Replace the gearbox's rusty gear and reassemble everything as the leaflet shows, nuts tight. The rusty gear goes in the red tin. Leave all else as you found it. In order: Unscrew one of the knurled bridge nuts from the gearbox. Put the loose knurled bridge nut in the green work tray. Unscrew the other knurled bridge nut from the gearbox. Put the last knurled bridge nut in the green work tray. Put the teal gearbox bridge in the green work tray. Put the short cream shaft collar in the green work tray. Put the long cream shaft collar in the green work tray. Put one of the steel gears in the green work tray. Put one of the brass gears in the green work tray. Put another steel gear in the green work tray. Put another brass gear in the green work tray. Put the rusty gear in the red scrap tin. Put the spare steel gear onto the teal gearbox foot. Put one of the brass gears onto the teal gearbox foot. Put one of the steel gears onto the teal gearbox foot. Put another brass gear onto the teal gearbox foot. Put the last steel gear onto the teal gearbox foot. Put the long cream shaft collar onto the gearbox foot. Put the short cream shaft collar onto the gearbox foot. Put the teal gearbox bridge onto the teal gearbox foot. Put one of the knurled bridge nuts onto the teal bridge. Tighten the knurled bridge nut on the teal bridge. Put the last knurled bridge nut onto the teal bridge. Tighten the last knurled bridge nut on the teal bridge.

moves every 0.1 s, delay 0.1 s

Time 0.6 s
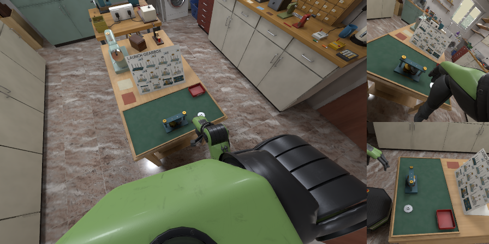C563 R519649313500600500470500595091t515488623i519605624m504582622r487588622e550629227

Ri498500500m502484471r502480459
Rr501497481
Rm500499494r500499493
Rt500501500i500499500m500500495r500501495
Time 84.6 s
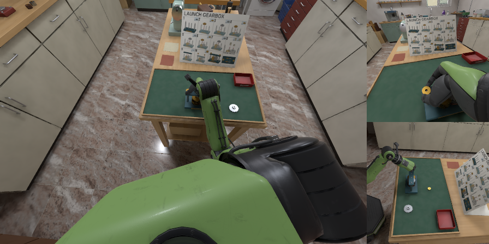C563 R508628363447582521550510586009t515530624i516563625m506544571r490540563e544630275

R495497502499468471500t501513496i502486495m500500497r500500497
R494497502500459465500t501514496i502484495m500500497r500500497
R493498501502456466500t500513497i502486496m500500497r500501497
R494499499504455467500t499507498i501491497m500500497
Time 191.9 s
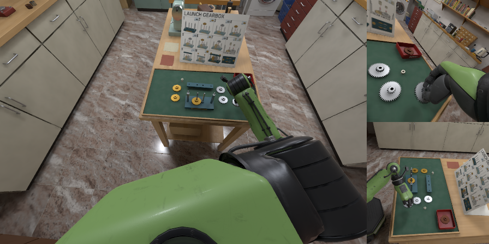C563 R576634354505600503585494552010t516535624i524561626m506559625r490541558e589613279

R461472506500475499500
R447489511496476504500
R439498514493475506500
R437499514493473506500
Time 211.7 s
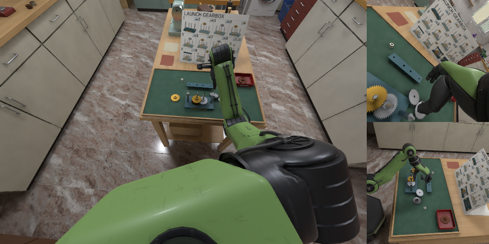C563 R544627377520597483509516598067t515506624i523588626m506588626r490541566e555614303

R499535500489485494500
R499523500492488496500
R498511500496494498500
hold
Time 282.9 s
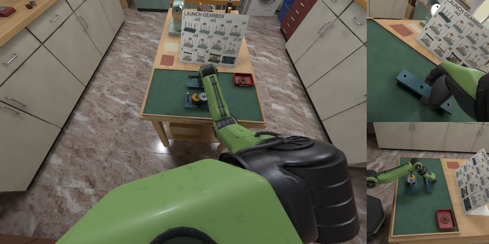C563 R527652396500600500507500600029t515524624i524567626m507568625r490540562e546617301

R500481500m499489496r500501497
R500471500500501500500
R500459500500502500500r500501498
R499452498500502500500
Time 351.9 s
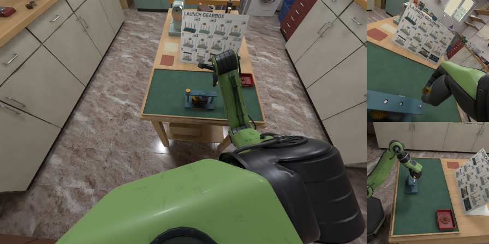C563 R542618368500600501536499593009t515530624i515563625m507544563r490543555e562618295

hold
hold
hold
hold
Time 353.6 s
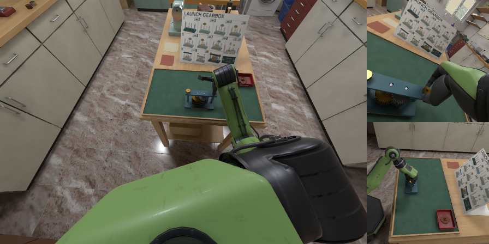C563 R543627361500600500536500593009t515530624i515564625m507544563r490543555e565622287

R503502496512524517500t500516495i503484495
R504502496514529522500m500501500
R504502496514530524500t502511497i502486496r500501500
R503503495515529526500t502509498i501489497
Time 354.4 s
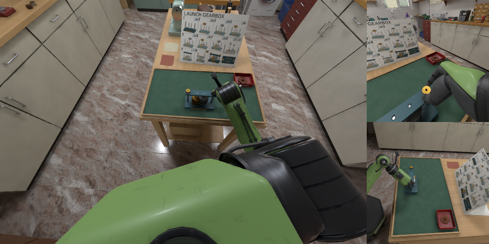C563 R543627361462583542583510555010t514530624i516565626m507545563r490543555e577623273

R496498504484472472500t500497500i500503500
R495497505482462467500t500496500i500503500
R495498504484458467500t501495500i500503500m500499505r500499505
R495499503487455468500m500498507r500499506
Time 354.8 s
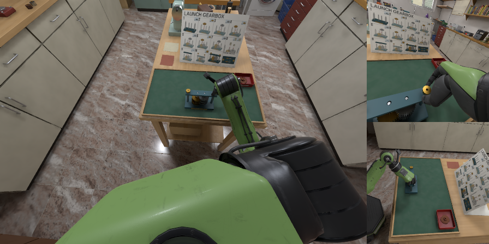C563 R543627361481597516561498579015t513527624i516568626m507545563r490542555e570623281

R495500501489454469500t501498500m500498508r500500506
R494501500492454470500m500500506r500499505
R494501499496453470500t501505500i499494499m499500504r500499505
R495502497499453469500
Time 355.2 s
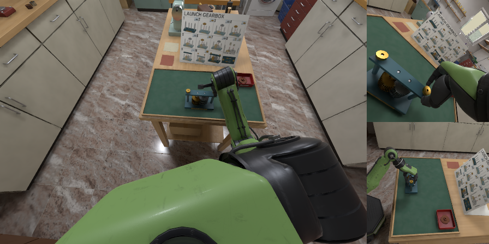C563 R542627361522597502497498600018t514524624i516570626m507543572r490541563e564623285

R496502496501457470500i500494500m500500501
R497501497501473481500i500498500
R499501499500493495500t500507498i501492498m500500499r500500498
R501500502499517512500t501514496i502486495m500500497r500500497
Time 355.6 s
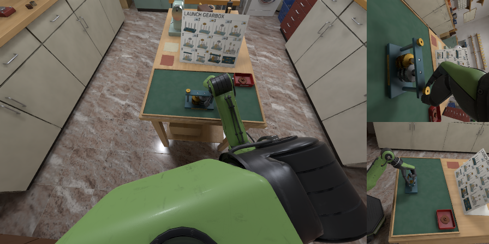C563 R542627361551583524445510583011t515528624i515566626m506543574r490541566e562626280

R503498503499535524500t501516495i502484495r500500497
R504498503500544530500t502516495i503484495m500500497r500500497
R505498502503547531500m500500497r500500497
R506498500506547530500m500500497r500500497
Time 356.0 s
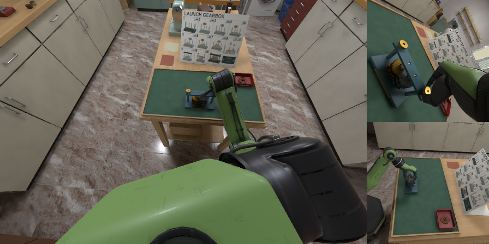C563 R542627361532595506481500598008t514531624i515564625m506543571r490541563e563624284

R506499499508547530500m500500497r500500497
R506500497511545531500
R506501496515544532500t503514496m500500497r500501497
R505502494518541533500
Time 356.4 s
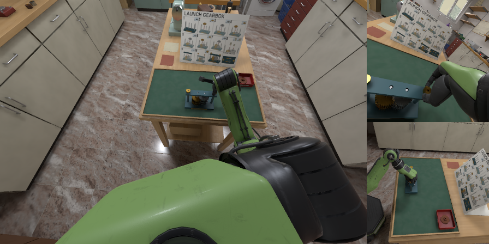C563 R543627361490599509548497588007t514532623i516564625m507543567r490541559e568622283

R505502494518536533500t502510497i501488496
R503501495512522522500t500503499i500496499m500500501r500499501
R501500497504506506500t499500500i500501500m500500502r500499502
R498499501492487486500t499499500i500502500
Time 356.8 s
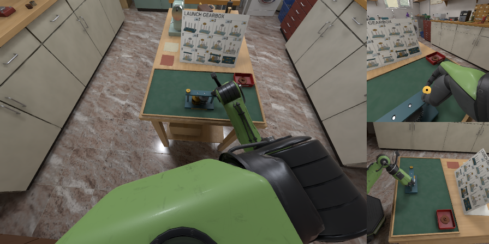C563 R543627361462583541583510555008t516531624i517564625m507543565r490541557e576623273

R496497504484471472500t499498500i500503500
R495497505482462467500t499498500
R495498504484458467500
R495499503487455468500t500497500i499501500m500500503r500500503
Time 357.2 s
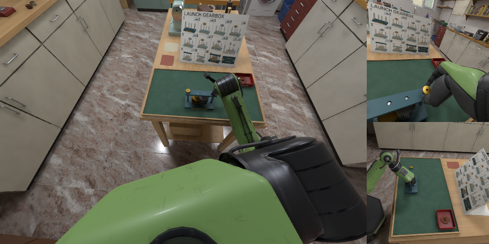C563 R543627361481597516561498579012t515528624i516568625m507543567r490541559e570623281

R494500501489454469500t500497500i499501500m500500505r500500505
R494501500492453470500i499501500m500500505r500500505
R494501499496453470500t500503501i499496500m500500505r500500505
R495502497499453469500t501504501
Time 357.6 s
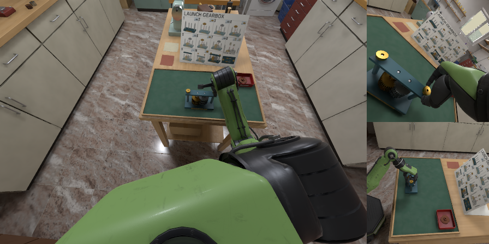C563 R542627361523597502497499600016t514525624i516569625m507543571r490540563e564623285

R496502496501457470500t501504500i500495500
R497502497501473481500t501504499i501496499r500500499
R499501499500493495500t501510497i502490497m500500498r500500498
R501499502499517512500t501515495i503484495m500500497r500500497
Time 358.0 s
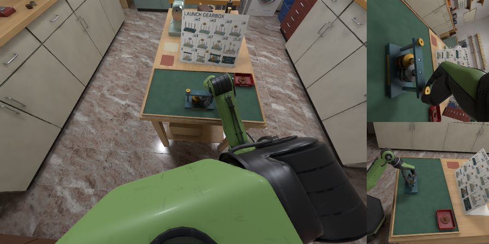C563 R542627361551583524445510583010t515529624i515565626m507543574r490540566e562626280

R503498503499535525500t501516495i502483495m500500497r500500497
R504498503500544530500m500500497r500500497
R505498502502547531500m500500497r500500497
R506498500506547531500t504515496m500500497r500500497
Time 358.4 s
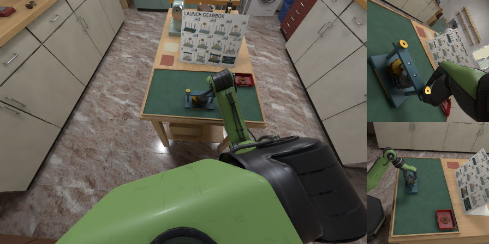C563 R542628361532595506481500598008t514531624i515563625m507543571r490540562e563624284

R506499498509547530500m500500497r500501497
R506500497512545531500
R505501496514544532500m500500497r500501497
R504501495517541533500
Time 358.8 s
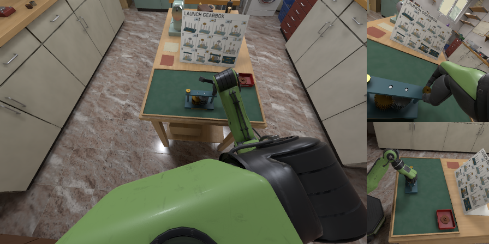C563 R543627361490599509548497588007t515531624i515564625m507543567r490541559e568623283

R504502494519536533500t502509497i502489496
R503501496513522522500t501503499i501496499m500500501r500500501
Rt500499500i500501500m500500502r500500502
Rt500499500i500502500
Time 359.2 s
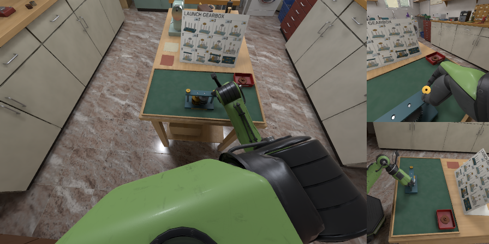C563 R543628361462583541583510555009t515530624i516564625m507543565r490542557e577623273

R499500500t500498500i499503500
Rt500497500i500504500
Rt500496500m500500502r500499503
Rt500496500i500502500r500499505
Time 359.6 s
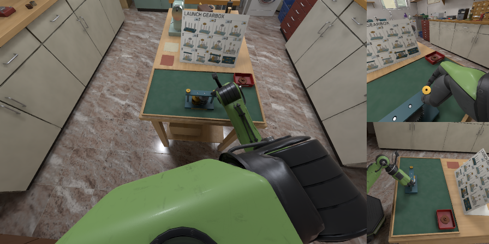C563 R543628361462582542583510555013t515528624i515568625m507543567r490542558e577623272

R499500500499498498500m499500506r500499505
R498499502492486485500r500499504
R497498505484472472500m500500502
R495498506482462467500m500500502r500500502
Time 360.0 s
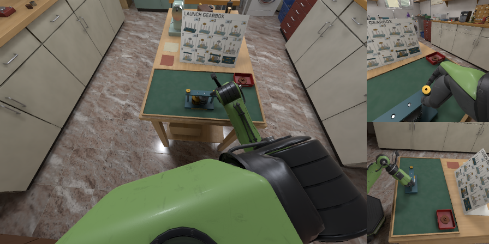C563 R543628360463584539582509557017t514524624i515570625m506543571r490540564e575623274

R494498504483458467500
R495499502487455468500
R495499501490454469500
R495501499493453470500
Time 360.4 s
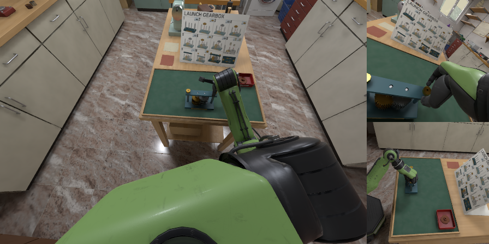C563 R543627361501600504531496595018t515524624i515570625m506543574r490540566e567622284

R495501499495453469500t501503500i500495500
R495503497498453469500t501504500
R495502496501457471500i500494500
R497501497501473481500t500503501
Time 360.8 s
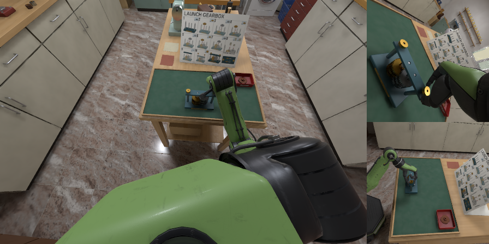C563 R542628361542590512464504593014t515526624i515567626m506543574r490540566e562624283

R499500499500493495500t500500501i500499500
R501500502499517512500t500504499i501493498m500501499r500500499
R503499503499535525500t501511497i502487496m500500497r500500497
R505498503501545530500t501515495i502483494m500500497
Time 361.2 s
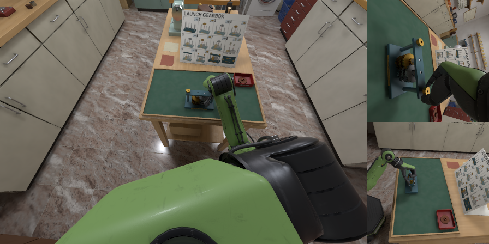C563 R542628361548586519452507587011t515528625i515565626m506543574r490540566e562625281

R505498502503547530500m500500497r500500497
R506498500505547530500t502513497i502486496m500500497r500500497
R506499498508546530500t502514496i503484495m500500497
R506500497512545531500t502514496i503483495m500500497r500500497
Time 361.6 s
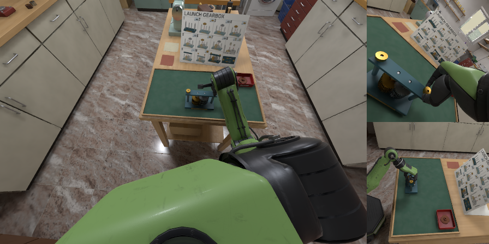C563 R542628361511599501516497599008t515530624i515563625m506544570r490540562e565623285

R506500495515544532500m500500497
R505501494518541533500m500500497r500501497
R505502494519536533500t501510497i501487496
R503501495512522522500t500504499i500496499m500500501r500500501
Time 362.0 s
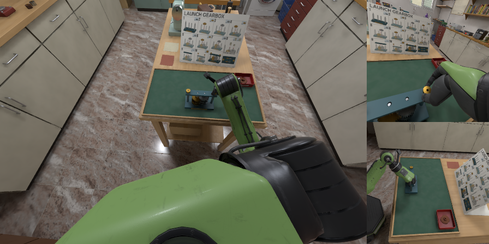C563 R543628361472592526572502569007t515531624i516563626m506544566r490541558e573623277

R500500497503506506500t500500499i500501500m500500502
R497499501492487486500t500499500i500502500
R496498503484471472500t500498500i500503500
R495497504482462467500t499496500i500504500
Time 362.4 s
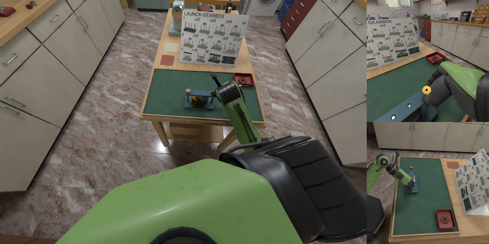C563 R543628361466587535579506561011t515529624i516566626m507544567r490541559e575623275

R495498504484458468500
R495499503487455469500t500498500m500500502r500499502
R495500501490454469500t500499500m500500504r500499504
R495500500493453469500t500499501i499500500m500500505r500500505
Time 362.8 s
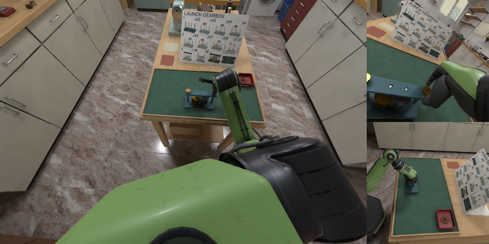C563 R543627361501600504532496595016t515525624i516570626m506544568r490540560e567623284

R494501499495453469500t500503501i499495500m500500505r500500505
R495502497498453469500t500504500i499494499
R495503496501457471500t501503500i500496500r500500501
R497502497501473481500t501506499i501494499
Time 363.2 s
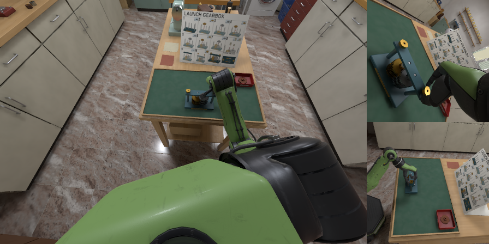C563 R542628361542590512464504593012t515527625i515566626m507543574r490540566e562624283

R499500499500493495500t501511497i502489497m500500497r500500497
R501499502499517512500t501516495i502483494
R503498503499536525500t501516495i502483494m500500497r500500497
R504497503501544530500m500500497r500500497
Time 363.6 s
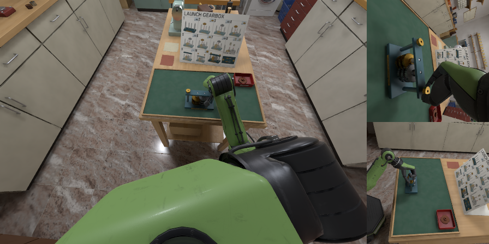C563 R542628361548586519452507587008t515530624i515564625m507543572r490540564e562625281

R505498502503546530500t503516495m500500497r500500497
R506498500506547530500m500500497r500500497
R505499499508547531500
R505500497512545531500m500500497r500501497
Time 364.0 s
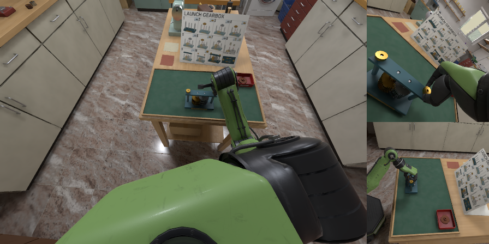C563 R542627361511599502516497599008t513531624i515564625m507544568r490540560e565623285

R505500496515544532500
R505501494518541533500t504515496m500500497
R504502494518536533500t503511497i502487496r500501499
R503501496512522522500t501504499i501496499m500500501r500500501
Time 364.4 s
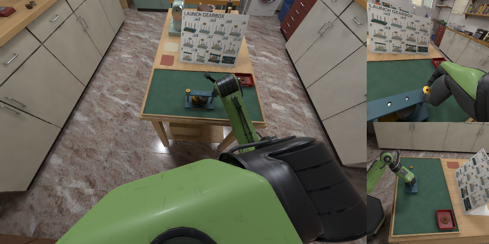C563 R543628361472592527572502569007t514532624i515564625m507544565r490541557e573623277

R500500498504506506500t499500500i500501500
R497499502492487486500t500499500i500502500
R496497505484471472500t500497500i500503500
R495498505482462467500t500497500i500503500
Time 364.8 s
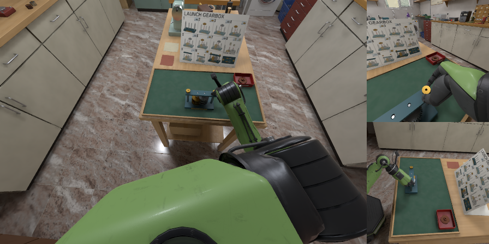C563 R543628361466587536579506561010t514530624i515566625m507544566r490541558e575623275

R495499504484458467500
R495499502487456468500t500497500m500500504r500499503
R495499501490454469500m500500506r500499505
R494501500492453469500t501497500m499500506r500500506
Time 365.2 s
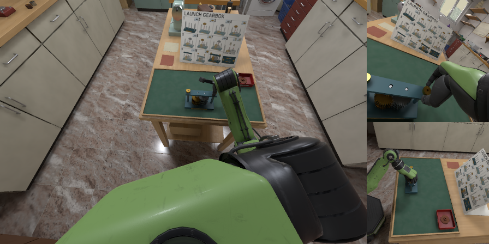C563 R543627361501600504531496595015t514527624i515569625m507544567r490541559e567623284

R494501499495453469500t501504500i500496500m499500505r500500505
R495502497498454469500i500495500
R496503496501457471500i500495500
R497502497501473481500t500501500
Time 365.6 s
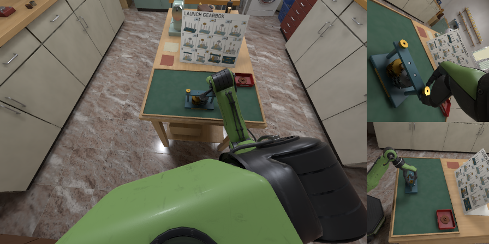C563 R542627361541590512464504593012t515528624i515567626m506543574r490540566e562624283

R499500499500493495500t501506499i501492498m500500498r500500499
R501499502499517512500t501513497i502486496m500500497r500500497
R503498503499535524500t501515495i502484494m500500497
R504498503501544530500t502517495i502483495m500500497r500500497
